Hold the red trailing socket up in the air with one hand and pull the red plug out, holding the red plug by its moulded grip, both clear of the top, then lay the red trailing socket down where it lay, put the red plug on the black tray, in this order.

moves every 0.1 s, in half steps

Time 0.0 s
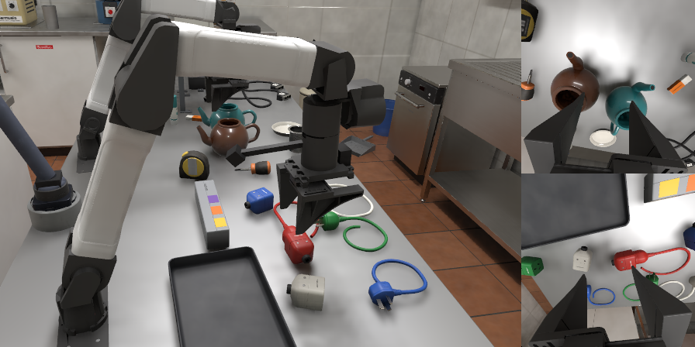C528 R516598389500600501468499595075 L468598529501600500467501594075

hold
R500500500500498500500
R502500501500492500500
R503500503500480500500
R506500505500462500500
R507502508498444499500
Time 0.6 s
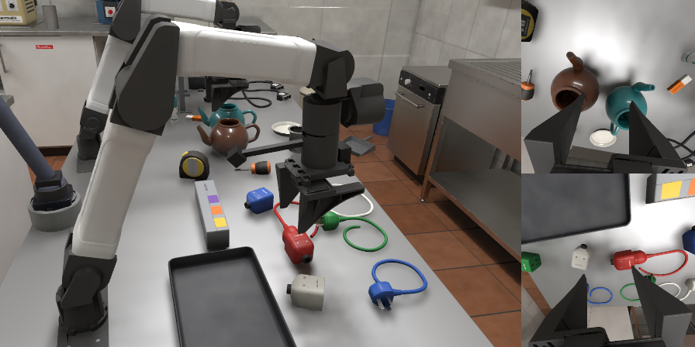C528 R517598390501600501461499592075 L468598529501600500467501594075

R507502508498430499500
R510500507498422499500
R513500506499418497500
R514500504499416497500
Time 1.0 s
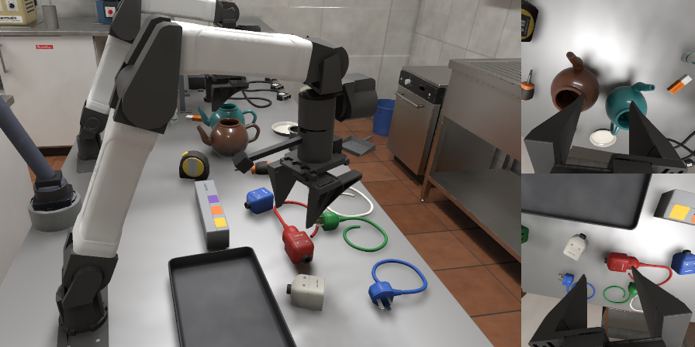C528 R517598391501600501432500574075 L468598529501600500467501594075

R515500505499414497500
R517500506497414497500
R518500508497414497500
R518500508497414497500
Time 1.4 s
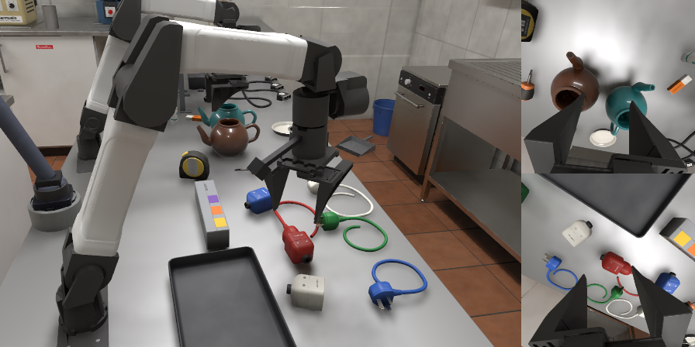C528 R519598393501600501410500543075 L468598529501600500467501594075

R518498508498414495500
R519506506500414496500
R521518507499414497500
R520538509498414499500
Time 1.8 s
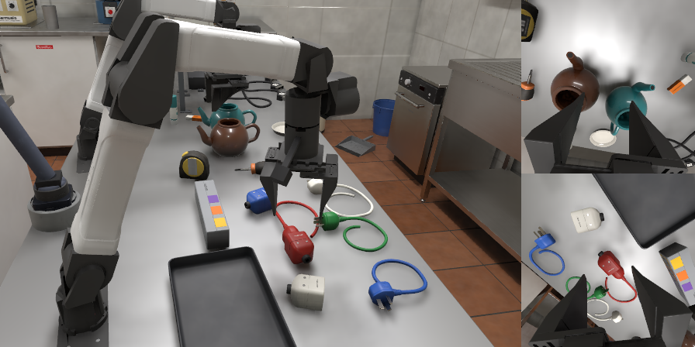C528 R520600394500600501400500507075 L468598529501600500467501594075

R523560513498416499500
R521560512498428499500
R524546511502444496500
R524526511502462495500
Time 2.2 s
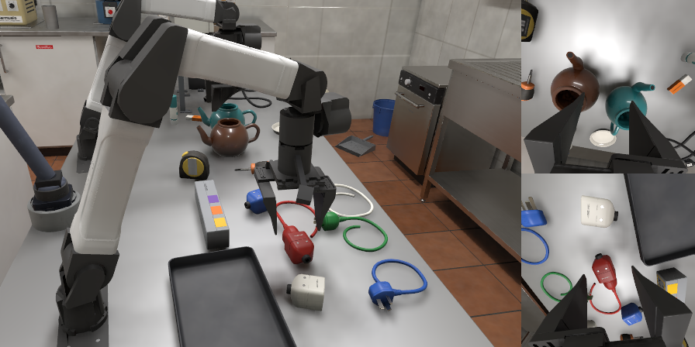C528 R520608395498600499403497476075 L468598529501600500467501594075

hold
R515506507
hold
hold
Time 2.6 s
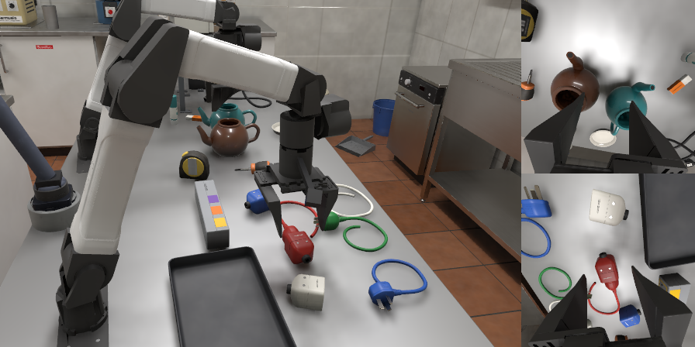C528 R522609395499600500405499470075 L468598529501600500467501594075

R507504510499494497500
R510510522499490497500
R512526532499486497500
R514550533501486498500
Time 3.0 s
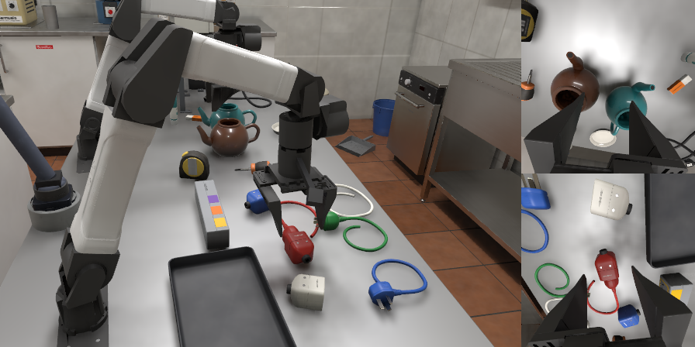C528 R522611398499600500406499466075 L468598529501600500467501594075

R514572526
R515588520
R517584516
R517566512
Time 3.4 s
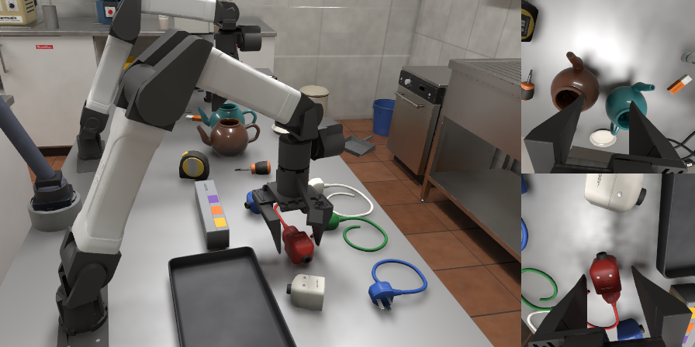C528 R522623400497600499407497463075 L468598529501600500467501594075

R517544510503498493500
hold
hold
hold
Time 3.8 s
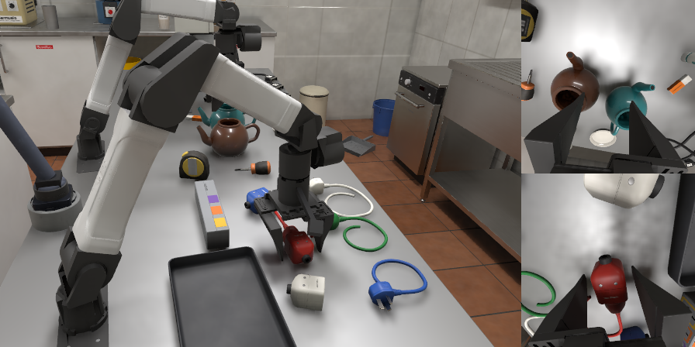C528 R524627401499600500407499463075 L468598529501600500467501594075

R505506502501498498460
R502506501500498500460
R502504501500498500460
R502504501500498500460
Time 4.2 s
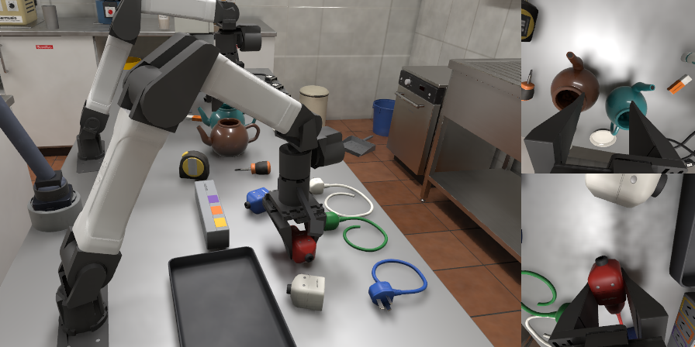C528 R524627401500600500407500463042 L468598529501600500467501594075

R502504501498498499490
R502504501498498499490
R502504501500498500490
hold
R502504501500498500500
R502504501
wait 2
R494502493
R487498485
R473490468
R457478454
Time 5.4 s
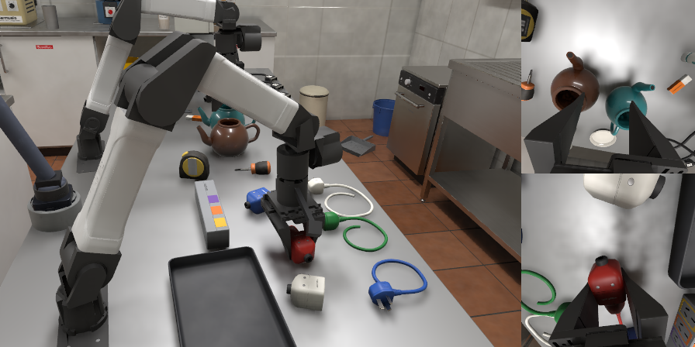C528 R523627400501600501407501463042 L468598529501600500467501594075

R460454453500498500500 L500498500
R470430464502498496500 L502494501501500498500
R480400480502498495500 L503476499503500488500
R485376493504500495500 L503456497504498477500
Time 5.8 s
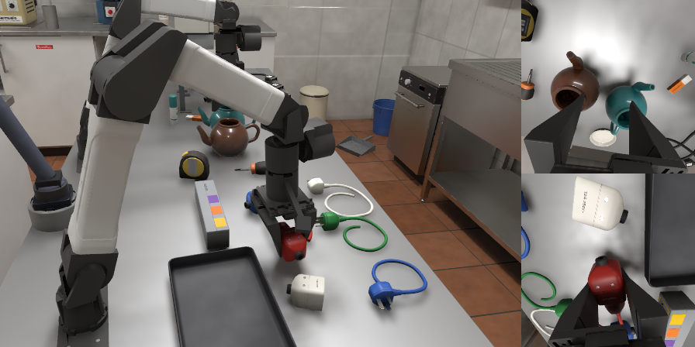C528 R518618394503600502407503463042 L468598529502600500467501594075

R481360509511506494500 L506436487503494460500
R468362523520514496500 L511430476497488444500
R449386540532526501500 L517440462487484432500
R436414559545536507500 L526454448477480424500
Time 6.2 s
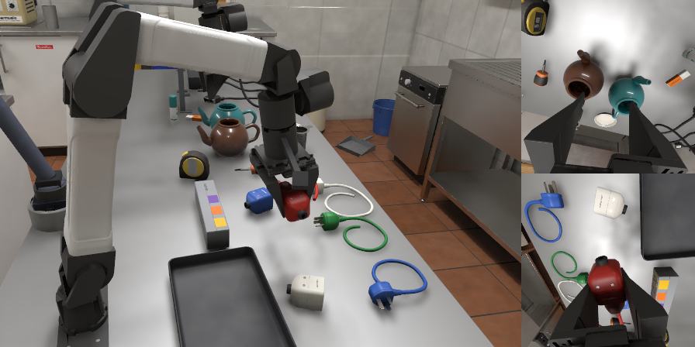C528 R518597397511599510407514467042 L466588526522598501464507593075

R430442578558542513500 L535466437468482420500
R430460591565544516500 L542468431461484416500
R433470604572544521500 L550464428455490414500
R440474613576542526500 L553458427451496414500
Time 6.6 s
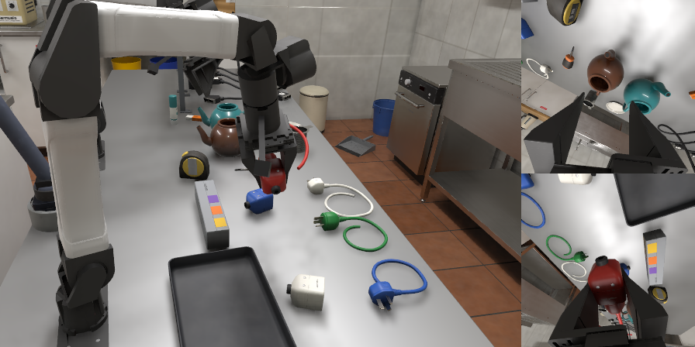C528 R507590407509594533402514487042 L465586517552585492463532587075

R444470619579538529500 L553450425448504415500
R444466624579534534500 L552444423448510415500
R443460626579526538500 L547440420449518418500
R443458626577520544500 L541436420450524420500
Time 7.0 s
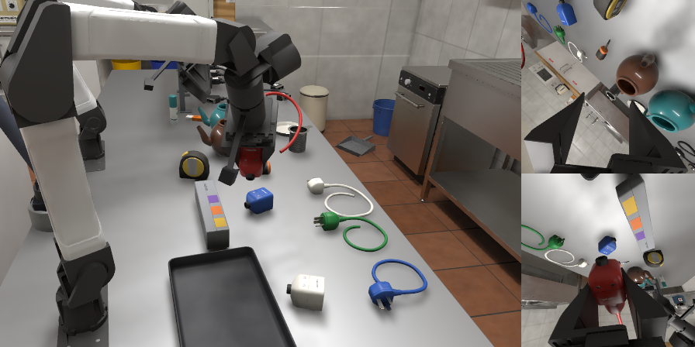C528 R498588420504580560400500506042 L468584507577559475479561577075

R444454624573514546500 L534432419453532424500
R444452624572506550500 L528428418457538426500
R443450621566498552500 L524426419462544428500
R439446620563492555500 L517426420466548430500
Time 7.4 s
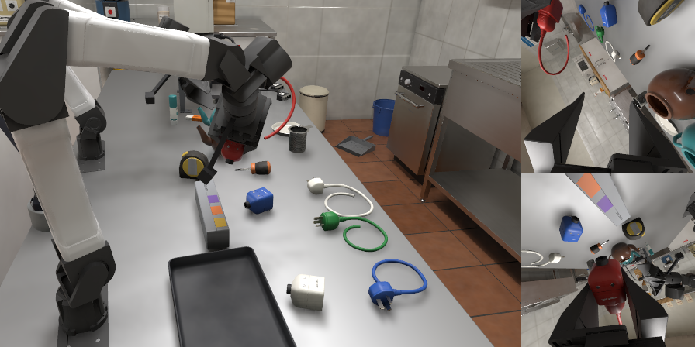C528 R489586435491560580404474509042 L471581496584528454507578562075

R438444619558484557500 L510426419472552435500
R436444614553478557500 L504426418478556437500
R437444610547472556500 L498424418486558439500
R439444602541468554500 L492430420491560443500
